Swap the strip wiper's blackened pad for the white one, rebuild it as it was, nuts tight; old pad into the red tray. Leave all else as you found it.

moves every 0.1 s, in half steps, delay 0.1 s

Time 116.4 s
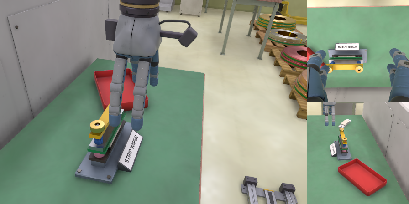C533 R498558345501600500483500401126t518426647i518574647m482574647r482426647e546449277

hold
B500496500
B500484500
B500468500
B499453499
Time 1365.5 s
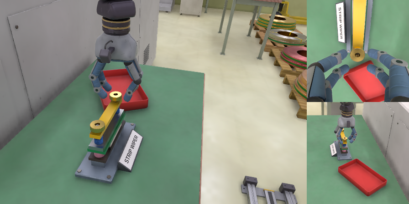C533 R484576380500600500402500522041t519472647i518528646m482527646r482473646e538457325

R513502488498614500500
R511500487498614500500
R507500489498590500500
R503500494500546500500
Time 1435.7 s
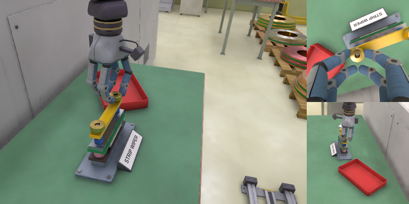C533 R479576377500600500468500405024t519479647i518520646m482509643r482491643e535458325

R498500482502382500500t500507498i502491497m500503501r500498501
R500500482502384500500i502491497m500501500
R504500485500404500500t500506498i502492498m500502501r500498501
R505500489500430500500t499506498i502494498m500503501r500497501
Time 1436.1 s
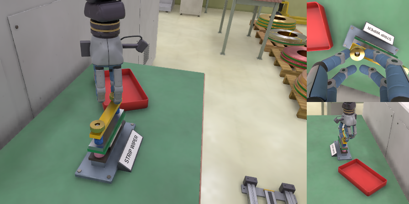C533 R479576374500600500543500410025t519479647i518520646m482510644r482489644e536457323

R503500494500460500500i502492498m500502501
Ri502492498r500499500
Rt500507498i502491498m500499500r500501500
Rt500508497i502490497m500497499r500502499
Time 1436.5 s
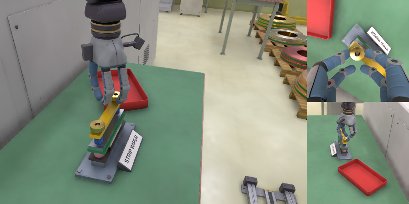C533 R480576373500600500558500418024t519479647i518520647m482511644r482488644e536457322

Rt500506498i501492498r500502499
R500500500500506500500t500502499i500497499m500500499r500500499
R498500502500514500500t500499500i500501500m500502501r500498501
R498500504500528500500m500503501
R497500506500544500500t500499500i500501500m500503501r500497501
R497500510500572500500t500499500i500501500m500503500
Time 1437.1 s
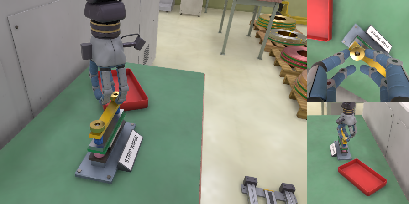C533 R479576374500600500546500411028t519477647i518521647m482512644r482487644e536457323

R498500514500596500500t500497500i500503500m500504500r500496500
R500500516498608500500t500493500i500507500m500511501r500490501
R502500518498610500500t500494500i500506500m500512502r500489502
R506502517498612500500t500498500m500511502r500490502
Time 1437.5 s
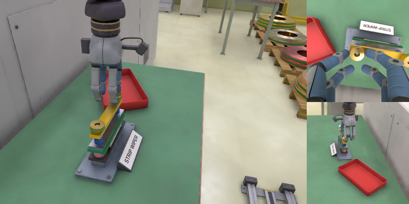C533 R479576376500600500482500402037t519472647i518525647m482519645r482481645e535458324

R508502515500612500500r500494501
R512500513500612500500
R513498511500610500500r500498500
R515500506498610500500m500501500
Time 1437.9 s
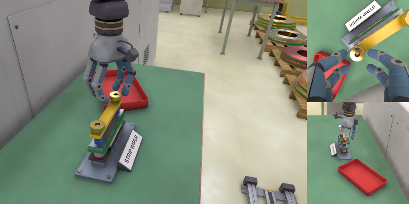C533 R481576380500600500418500443040t519472647i518528647m482527647r482473647e536458326

R517502504498612500500
R518500500498612498500
R518500498500612498500
R515500494500610500500
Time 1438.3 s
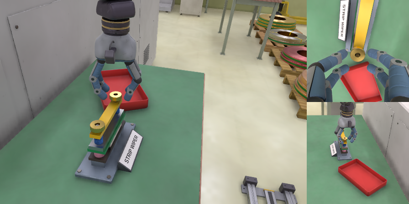C533 R484576380500600500402500518040t519472647i518528647m482528647r482472647e538457325

R513500492500610500500
R511500489498612500500
R509500489498604500500
R507500491500568500500
